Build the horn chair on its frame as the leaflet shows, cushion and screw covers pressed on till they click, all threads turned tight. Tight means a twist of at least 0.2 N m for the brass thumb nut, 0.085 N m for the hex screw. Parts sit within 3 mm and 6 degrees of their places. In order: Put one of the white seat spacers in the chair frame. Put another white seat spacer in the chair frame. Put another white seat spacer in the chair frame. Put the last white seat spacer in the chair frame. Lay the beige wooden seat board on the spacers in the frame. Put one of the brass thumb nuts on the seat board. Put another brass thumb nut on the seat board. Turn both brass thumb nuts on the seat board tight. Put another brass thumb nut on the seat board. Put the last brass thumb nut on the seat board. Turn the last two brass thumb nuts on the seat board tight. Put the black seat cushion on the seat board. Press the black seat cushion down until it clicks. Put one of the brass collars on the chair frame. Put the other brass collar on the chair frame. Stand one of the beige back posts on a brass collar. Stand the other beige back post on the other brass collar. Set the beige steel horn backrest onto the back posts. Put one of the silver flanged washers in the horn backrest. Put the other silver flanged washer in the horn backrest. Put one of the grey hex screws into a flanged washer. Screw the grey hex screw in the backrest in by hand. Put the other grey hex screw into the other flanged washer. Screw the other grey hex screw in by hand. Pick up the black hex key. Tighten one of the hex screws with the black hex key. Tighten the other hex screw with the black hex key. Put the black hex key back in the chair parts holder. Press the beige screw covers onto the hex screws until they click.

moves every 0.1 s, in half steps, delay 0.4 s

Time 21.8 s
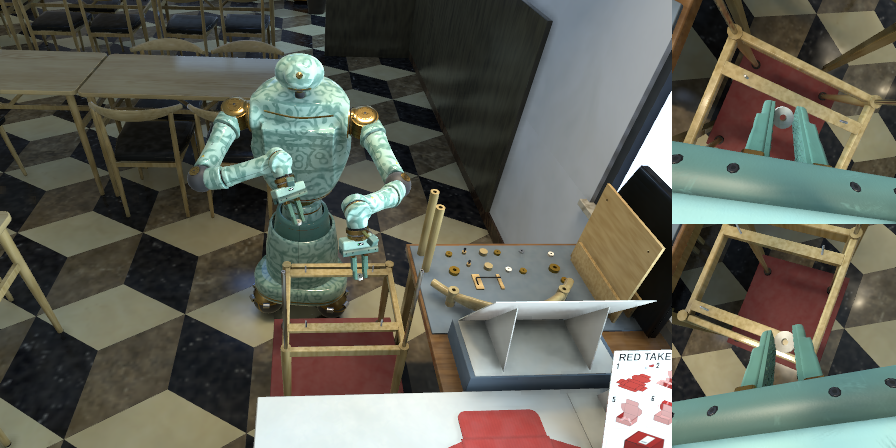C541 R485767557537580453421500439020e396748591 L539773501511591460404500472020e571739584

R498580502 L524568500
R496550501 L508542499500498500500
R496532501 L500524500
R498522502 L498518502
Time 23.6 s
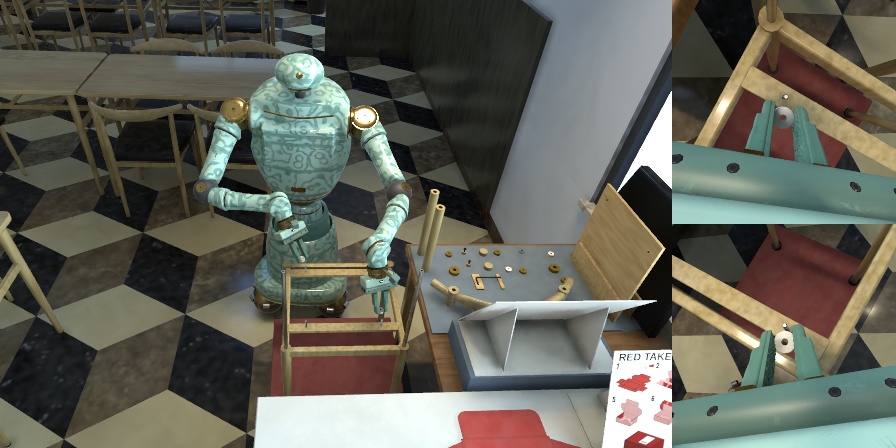C541 R488805557542580456428500431020e396765603 L555806499515591462406500465020e570748588

R507500495 L503502490
R507500495 L503500490
R507500493 L503500490
R505502495 L503504492
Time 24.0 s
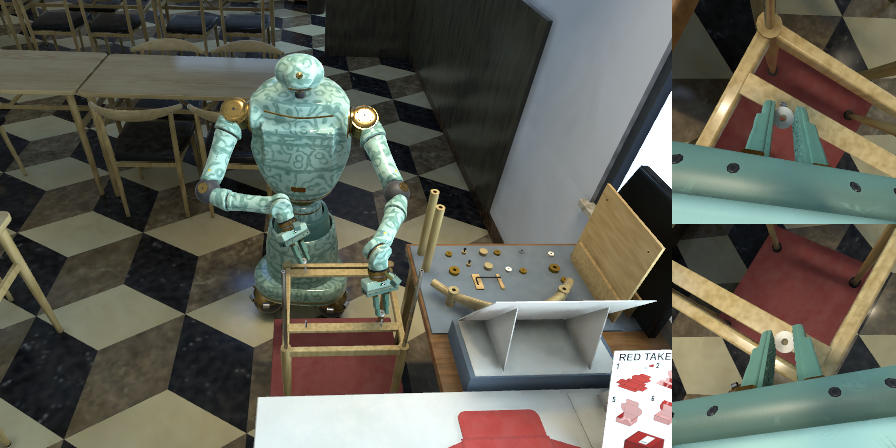C541 R490805555542580456428500431020e398764602 L556806497514591462406500465020e568747586

R502508498 L501508496
R500512500 L500508500
R500510502 L502510502
R500510502 L500510502
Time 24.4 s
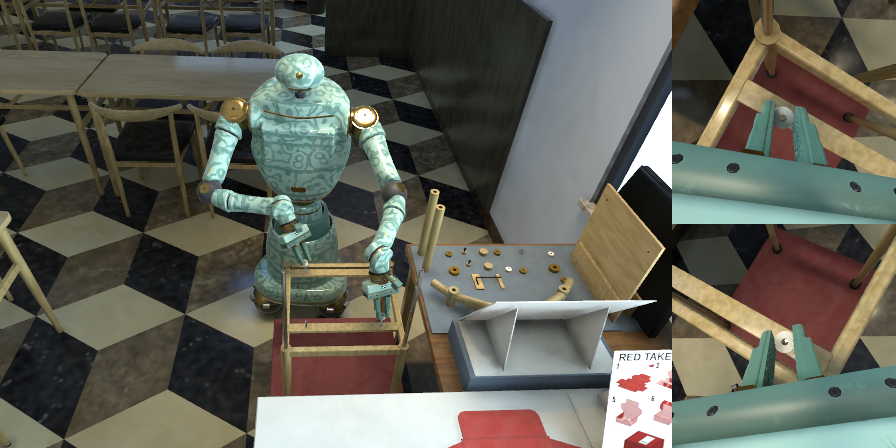C541 R491806554542580456428500431020e400764601 L556807494514591462406500465020e565747585

R500510500 L498510502
R500510500 L500510502
R500510502 L500510500
R500510502 L500510500
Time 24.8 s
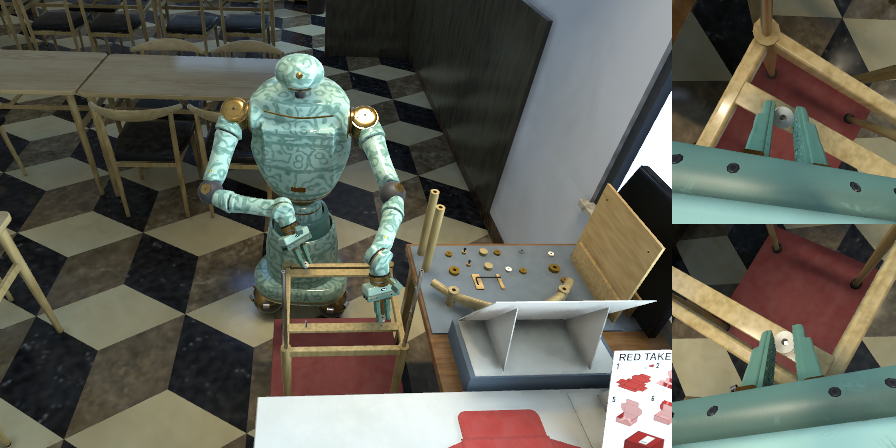C541 R491808554542580456428500431020e400765602 L557809494515591461406500465020e564747585

R500510500 L500508500
R500510500e503508507 L502510502
R500510502e503508509 L500510502
R500510502e501506504 L500510502
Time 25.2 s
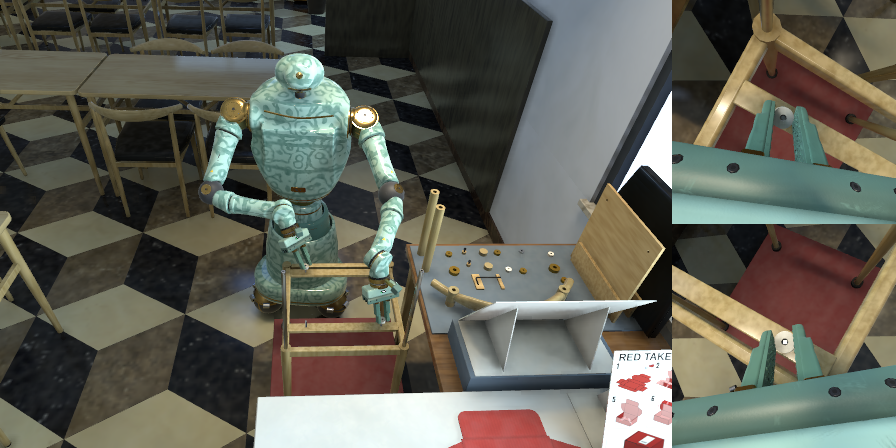C541 R491811554542580456428500431020e400766602 L556812494514591461406500465020e563748585

R500510500e502504502 L500510502
R500510500e502504502 L500512500
R500510502e501502504 L500510500
R500510502e501504504 L498508502
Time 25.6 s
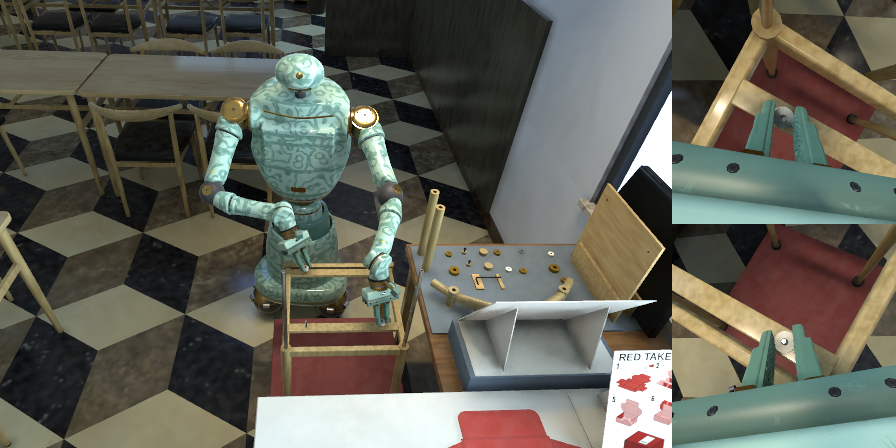C541 R491813554542580456428500431020e401767604 L556814494515591461406500465020e562748585

R500506502 L500504502
hold
hold
hold
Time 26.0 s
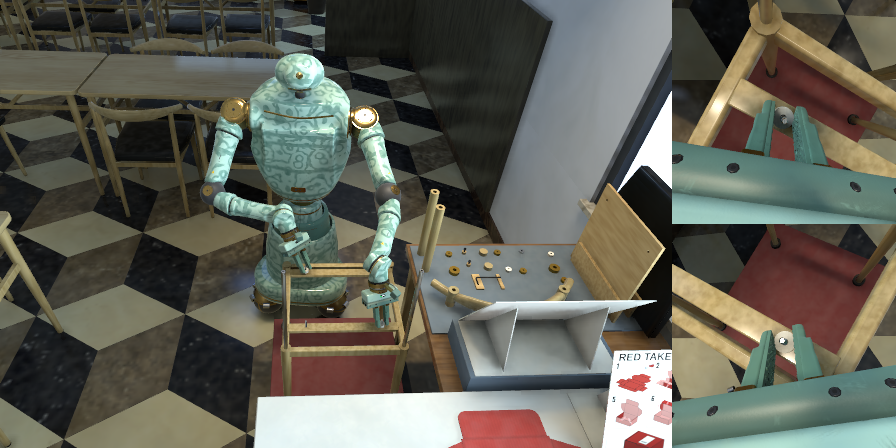C541 R491816553542580456428500431020e401768604 L556817494515591461406500465020e561749585

hold
hold
R498500500
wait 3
R500500500500500502514 L500500500500500500513
